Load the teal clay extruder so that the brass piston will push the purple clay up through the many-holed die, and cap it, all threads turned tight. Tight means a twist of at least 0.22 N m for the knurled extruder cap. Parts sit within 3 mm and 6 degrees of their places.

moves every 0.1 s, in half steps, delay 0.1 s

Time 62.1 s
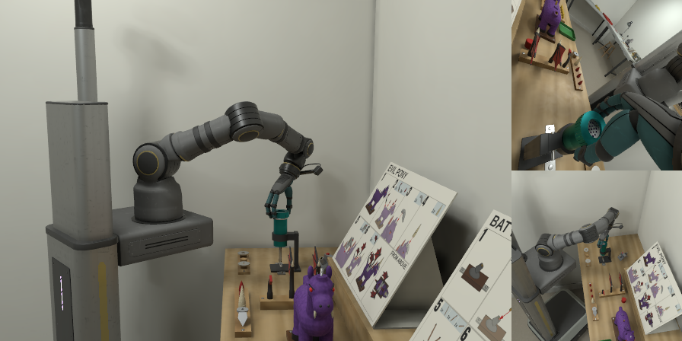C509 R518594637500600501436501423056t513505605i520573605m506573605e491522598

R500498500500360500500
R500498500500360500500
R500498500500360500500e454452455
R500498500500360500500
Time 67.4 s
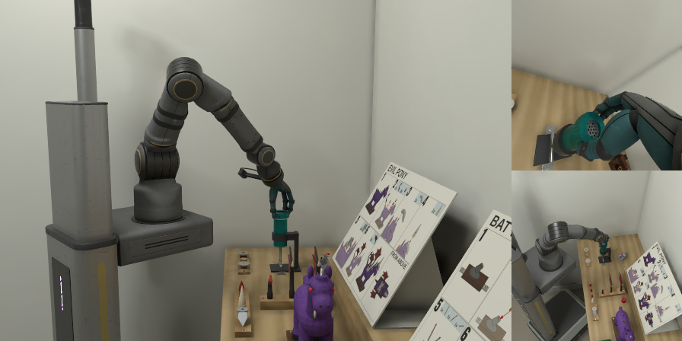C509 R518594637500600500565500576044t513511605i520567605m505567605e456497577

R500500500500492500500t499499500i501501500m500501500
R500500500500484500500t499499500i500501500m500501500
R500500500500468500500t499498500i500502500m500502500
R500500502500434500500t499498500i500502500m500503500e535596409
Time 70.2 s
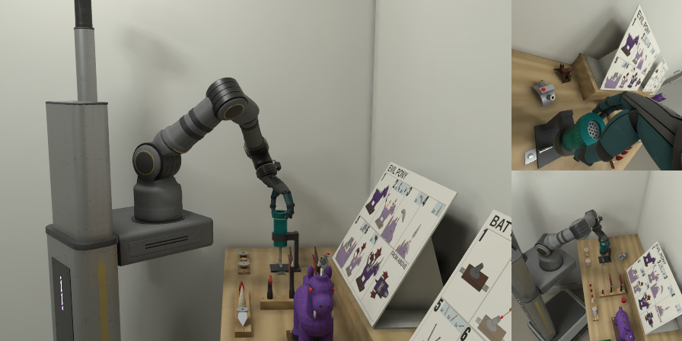C509 R518594637500600500567500426056t512505605i520573606m505574606e481509591

R498500500500370500500
R498498500500408498500
hold
hold
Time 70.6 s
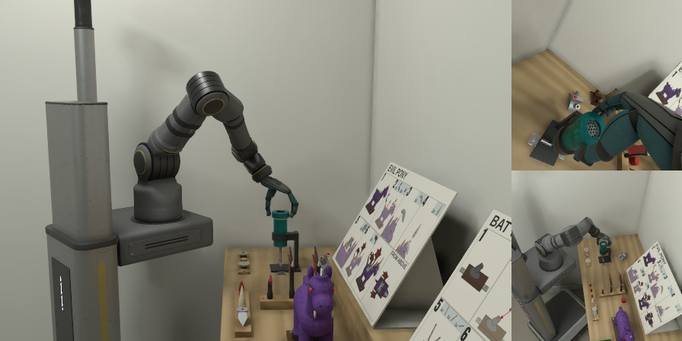C509 R518594637500600499599500483056t512505605i520573606m505574606e470505577

hold
R502500500
Rm500499500
Rt500505500i500496500m500495500
hold
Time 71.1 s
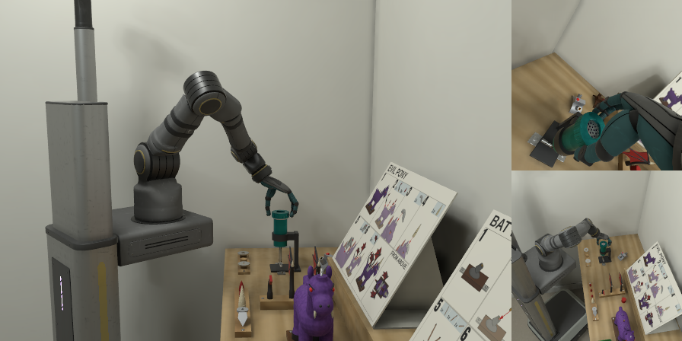C509 R518594637500600500599500487056t512505605i520573606m505573606e468505575

R502500500500504500500i500496500m500495500
R502500500500506500500t500504500i500495500m500495500
R500500500500514500500t500499500m500499500
R500500500500524502500i500495500
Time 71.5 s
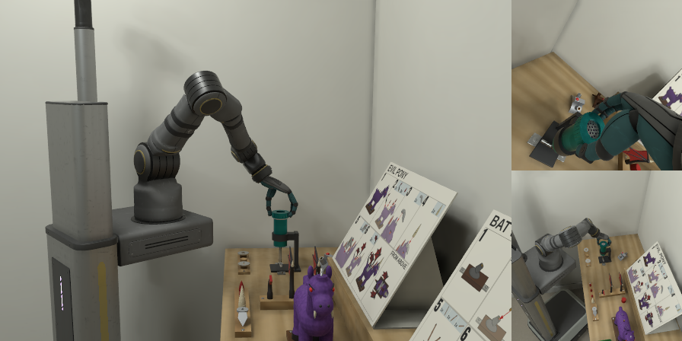C509 R518594637500600500599500485047t512509605i520568606m505569606e469505576

R500500500500552502500t501505500i499498500m500497499e533504536
R500500500500588502500t501514499i499494499m500492498
R500500502500618500500t502521496i498491498m500489497e566520581
R500500502498634500500t501521497i499490499
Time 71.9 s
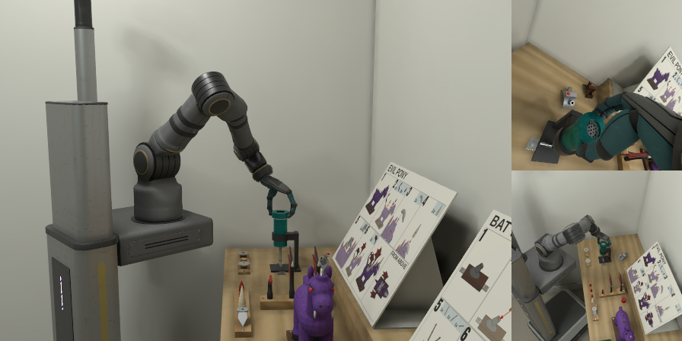C509 R518594637499600501588501453045t513510605i521567605m505568605e473505581

R500500502498640500500t501522496i499489498m500489497
R500500500498640500500m500489498e557546568
R500500500498640500500
R498500500498640500500i498490499
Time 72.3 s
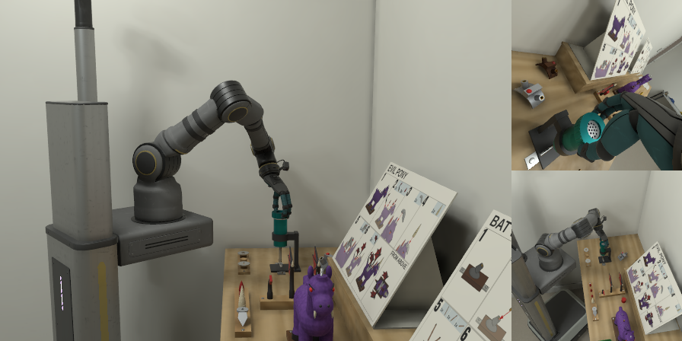C509 R518594637500600501529501404044t511511604i521566605m505567605e483510594

R498500502498642500500
R500500502500642500500e528544513
R500500502500640500500t503521496i498489498
R500500500500640502500
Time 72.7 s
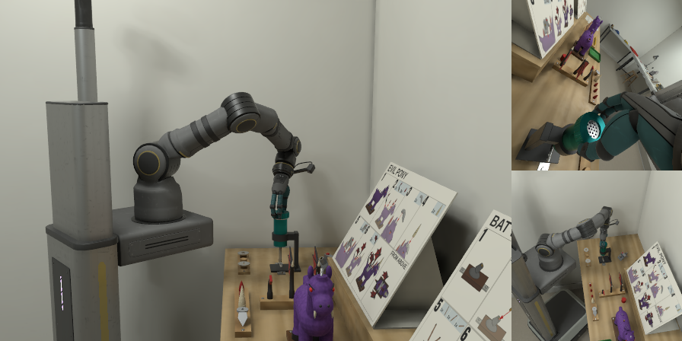C509 R518594637500600500451500413044t512511604i521567605m505568605e489518600

R500500500500640502500
R500500500500642500500
R500500500500642500500e490510433
R502500500500642500500e483522405
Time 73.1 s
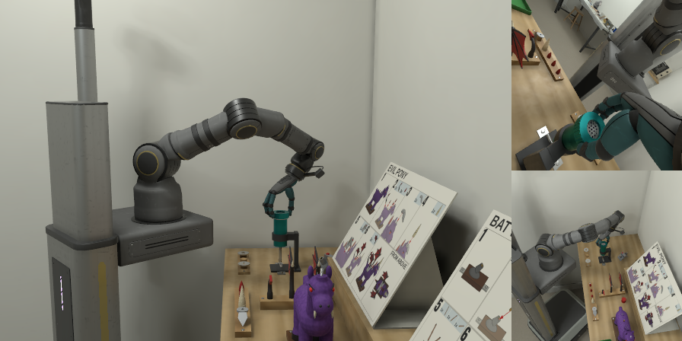C509 R518594637500600500403500475044t513511604i521567605m505567605e490521596

R502500500500640502500e473542380
R502500500500640502500e460556366
R502500500502642500500e444554366
R502498500502642500500e425522382
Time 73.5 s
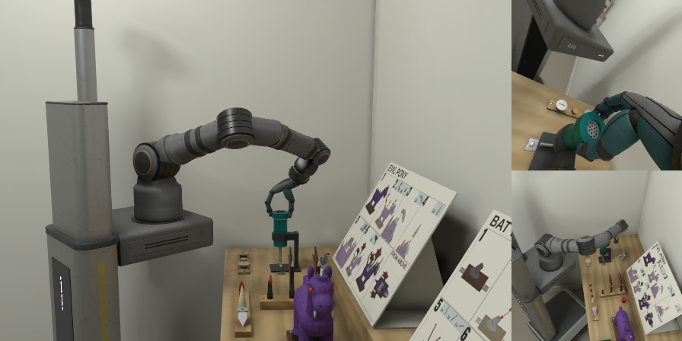C509 R518594637500600499414500552044t513511604i521567605m505567605e487526579

R502498500502642498500e413498400
R502498500502642500500
R502498500502642500500
R500498500502640500500
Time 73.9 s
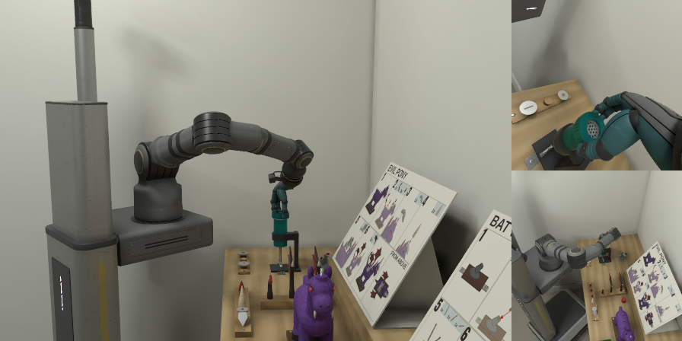C509 R518594637500600499479501598044t513511604i521567605m505567605e474528561

R500500500502636500500
R498500502500628500500
R498500500500610500500t500521496
R500500500500574498500
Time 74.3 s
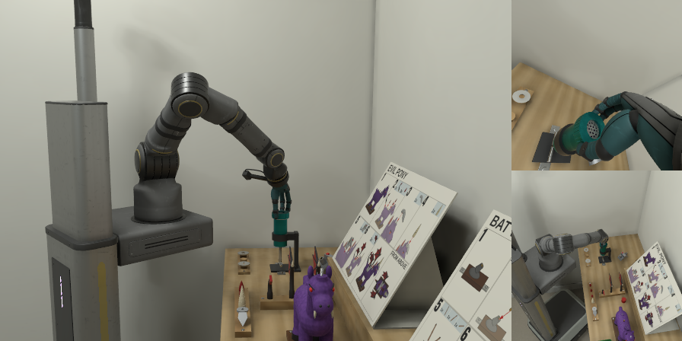C509 R518594637499600500553501585044t513511604i521567605m505567605e461506567

hold
hold
hold
hold
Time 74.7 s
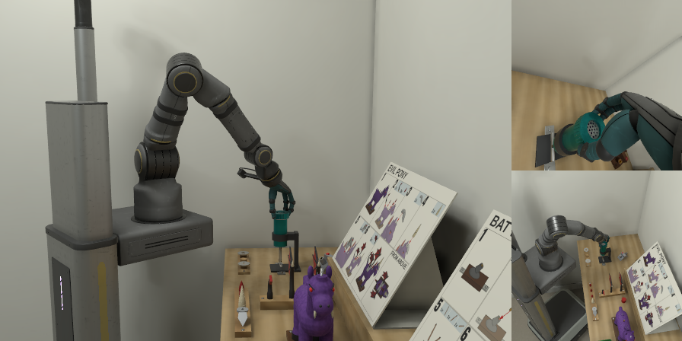C509 R518594637500600500571500570044t512511604i521567605m505567605e456494582

R500498500500498500500t502519497i498490499m500490498
R502498500500496500500t501509499i499496500m500495499
R502498500500488500500t500499500i500501500m500501500
R502500500500474500500
R500500500500438500500t500498500i500501500m500502500e530580400
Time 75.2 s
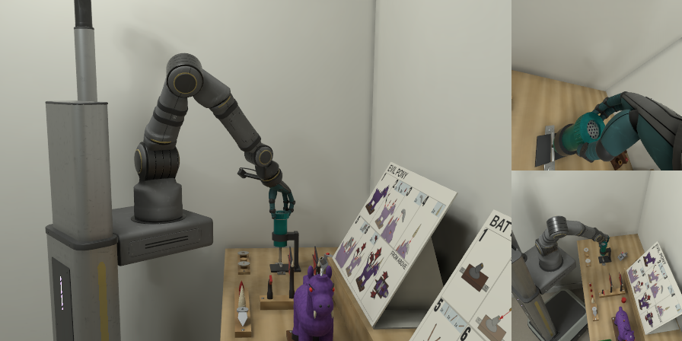C509 R518594637500600500570500572045t512510604i521567605m505568606e456494581

R500498500500402500500t499498500i500502500m500502500
R502498500500374500500t499497500i500504500m500504500
R504498498502362500500t500496500i500505500m500504500
R502502500500356500500t501498500
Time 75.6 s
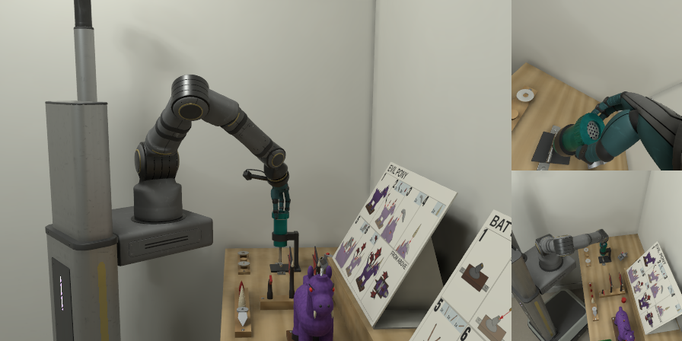C509 R517594637500600499531501595051t512507604i521570605m505571606e462511563

R500502500500356502500i499502500
R500502502500354502500
R500500502500354502500
R500500502498354502500
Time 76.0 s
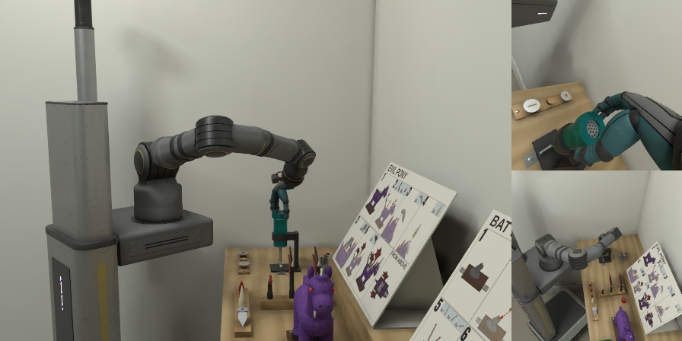C509 R518594637501600500452500588056t512505604i520573605m505573605e477531563

R500500502498354500500
R500500502498354500500
R500498502498354500500
R498498504498354500500e528466597
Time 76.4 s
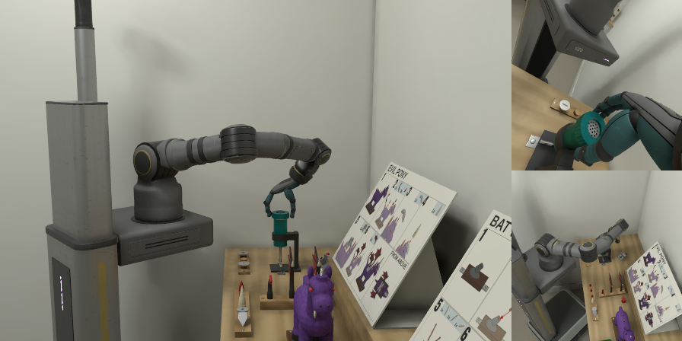C509 R518594637500600501403500524056t513505604i520574605m505574605e490536578

R498498504498354498500e510430596
R500496504498354498500e489400594
R500496500498354498500e477404575
R500496500498354498500
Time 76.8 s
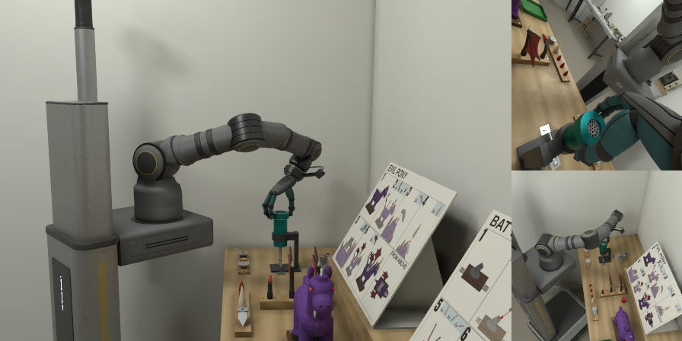C509 R518595637500600501417501445056t513505604i520574605m505574605e493528593

R500496498498354500500
R500496500498356500500
R500498500498356500500e466454472
R500498500500356500500
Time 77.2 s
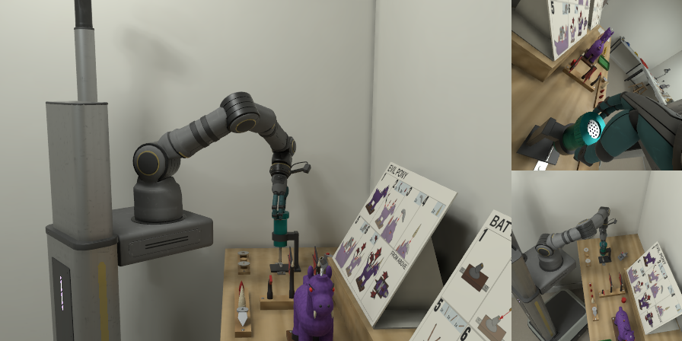C509 R518594637500600501484501401056t513505604i520574605m505574605e488516598

R500498500500354500500
R500498500500354500500e441456427
R498500500498356500500
R498500500500356500500e428478402
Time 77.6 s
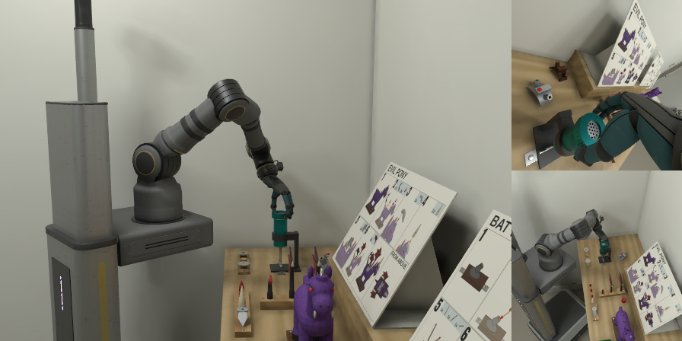C509 R518594637500600501562501422056t513505604i520574605m505574605e481509590

R498500500500360500500
R498498500500396498500
hold
R502498502502478498500
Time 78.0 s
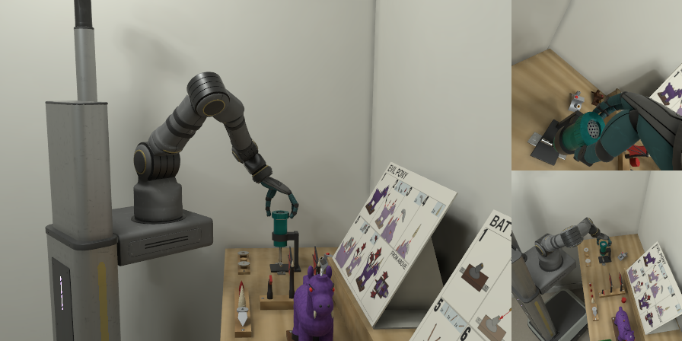C509 R518594637499600499599500487056t513505604i520574605m505574605e469506575

hold
hold
hold
Rt500506500i500495500m501495500
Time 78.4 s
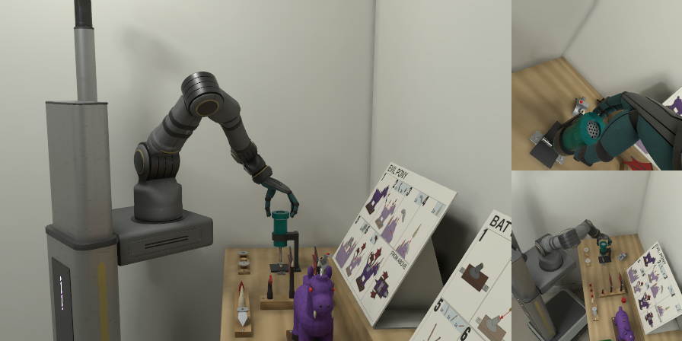C509 R518594637501600500600499497056t513505604i520574605m505574605e467506573

R500500500500502502500
R500500500500506502500i500495500m500495500
R500500500500508500500t500505500i500495500m500495500e506504501
R502500500500518500500t500504500i500498500m500498499e511504509
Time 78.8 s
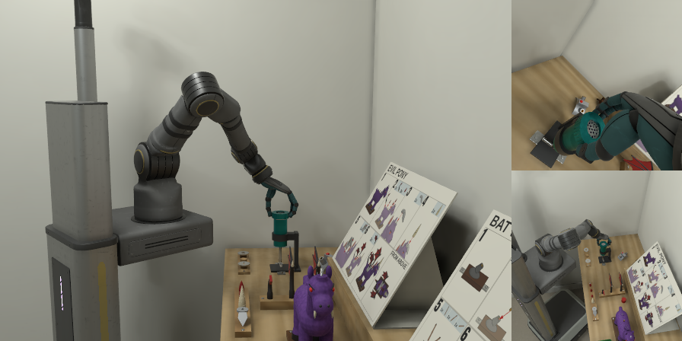C509 R518594637500600500600500496048t513509604i520569605m505569606e467506573

R500500500500532500500t501512499i500495500m500495499
R500500500500566500500t502519497i499491499m500491498
R502500500500600500500t502521497i499490499m499490498e557504576
R502500502500624500500t502521496i499488498m499489497
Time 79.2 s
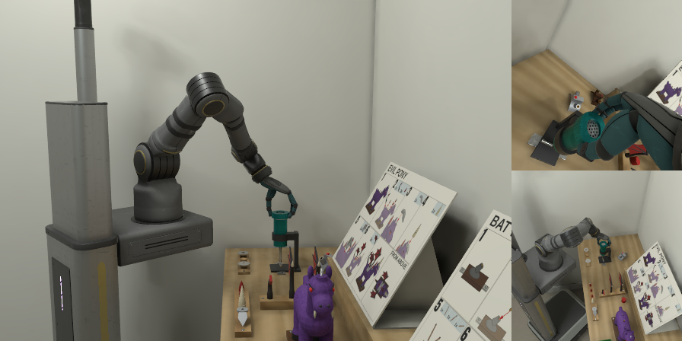C509 R518594637500600501596500472044t512511604i520568605m506568605e470506576

R502500502498636500500e571528590
R500500502498640500500t502522496i499489499m500490498
R500500500498640500500t503522496
R500500500498640500500e549548557
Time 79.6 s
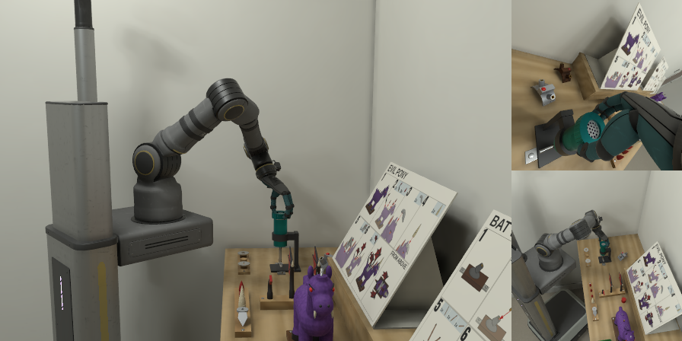C509 R518594637500600501551501414044t512511604i521567605m505567605e481509590

R500500500498640502500
R500500500500640502500
R500500500500640502500
R500500500500640500500e522538499
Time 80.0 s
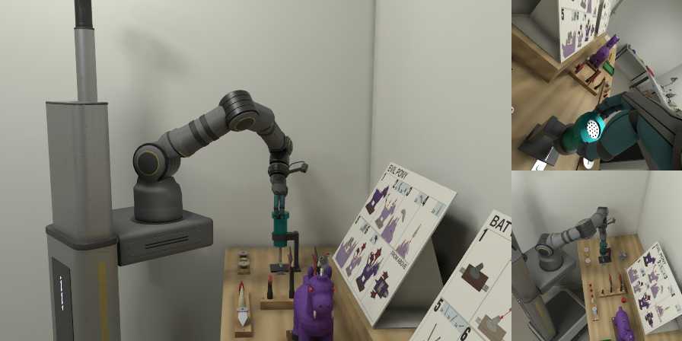C509 R518594637500600501474501404044t512511604i521568605m505568605e488516598

R500500500500640500500
R502500500500640500500
R502500500500640502500
R502500500500640502500e491508443
